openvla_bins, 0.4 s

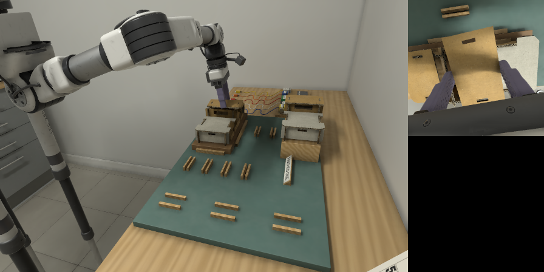R 76 -127 918, 23 88 41, -23 46 -86, 71. Base. Camera 481, -7 -88 -47

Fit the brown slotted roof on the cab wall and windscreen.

122 123 151 130 140 134 151 128 128 128
